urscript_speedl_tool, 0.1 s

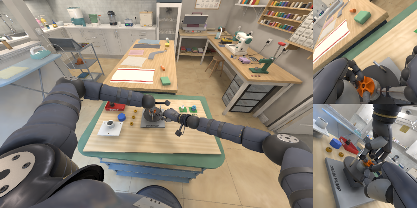R 47 589 427, -37 88 31, -67 -48 57, 0, tips 33 78 94, 28 107 124, 5 40 64, -10 37 58, -22 37 54. L -27 557 474, 0 100 1, -2 1 -100, 16, tips 17 -25 106, 17 -69 107, 6 -44 75, -10 -40 66, -21 -39 60. Base. Head 22 46. Camera 652, 0 72 70, 100 0 0

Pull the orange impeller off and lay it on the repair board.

speedl(in_tool([0.000, 0.000, 0.000, 0.00, 0.00, 0.00]), a=5) # right
rq_move(255) # right
set_thumb([0.000, 0.000, 0.000]) # right
set_index([0.003, 0.004, -0.012]) # right
set_middle([0.000, 0.000, 0.000]) # right
set_ring([0.000, 0.000, 0.000]) # right
set_little([0.000, 0.000, 0.000]) # right
speedl(in_tool([-0.004, -0.002, -0.002, 0.00, 0.00, 0.00]), a=5) # left
rq_move(211) # left
set_thumb([0.000, 0.000, 0.000]) # left
set_index([0.000, 0.000, 0.000]) # left
set_middle([0.000, 0.000, 0.000]) # left
set_ring([0.000, 0.000, 0.000]) # left
set_little([0.000, 0.000, 0.000]) # left
set_base([0.000, 0.000, 0.00])
set_head([0.00, 0.00])
